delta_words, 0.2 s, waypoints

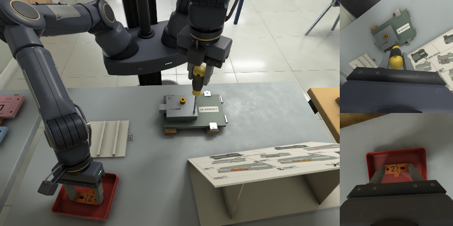R -243 563 115, -5 91 -41, -99 0 13, 68. L 72 353 367, 2 100 3, 85 0 -53, 33. Base. Camera 582, -1 82 58, 100 2 0

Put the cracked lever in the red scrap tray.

R away 1 tipaway 0 open 12 L right 0 close 10 B500500500
